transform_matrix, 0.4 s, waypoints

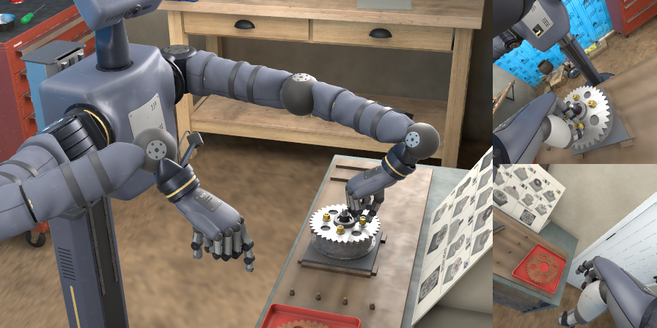R 460 -325 1102, 0 0 -100, 100 0 0, 56, tips 15 -1 125, 15 95 126, 6 44 74, -10 40 65, -22 39 59. L 588 82 971, -1 -1 -100, 96 29 -1, 1, tips 16 -35 124, 16 -58 125, 7 -44 65, -10 -41 57, -22 -42 52. Base. Camera 938 -1208 1826, -38 79 -48, 91 42 -4
right matrix: 0.001 1.000 0.004 0.460 1.000 -0.001 0.000 -0.325 0.000 0.004 -1.000 1.102; gripper: 0.056; thumb: 0.015 -0.001 0.125; index: 0.015 0.095 0.126; middle: 0.006 0.044 0.074; ring: -0.010 0.040 0.065; little: -0.022 0.039 0.059
left matrix: -0.292 0.956 -0.007 0.588 0.956 0.292 -0.014 0.082 -0.011 -0.011 -1.000 0.971; gripper: 0.001; thumb: 0.016 -0.035 0.124; index: 0.016 -0.058 0.125; middle: 0.007 -0.044 0.065; ring: -0.010 -0.041 0.057; little: -0.022 -0.042 0.052
base: 0.000 0.000 0.000

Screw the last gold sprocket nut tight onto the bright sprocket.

right matrix: 0.001 1.000 0.004 0.459 1.000 -0.001 0.000 -0.323 0.000 0.004 -1.000 1.101; gripper: 0.057; index: 0.015 0.096 0.126; middle: 0.006 0.044 0.073; ring: -0.010 0.040 0.066; little: -0.021 0.038 0.058
left matrix: -0.286 0.958 0.002 0.587 0.958 0.286 -0.002 0.084 -0.002 0.001 -1.000 0.973; gripper: 0.000; thumb: 0.015 -0.046 0.121; index: 0.017 -0.048 0.122; middle: 0.007 -0.045 0.062; ring: -0.011 -0.042 0.056; little: -0.021 -0.042 0.050
base: 0.000 0.000 -0.001
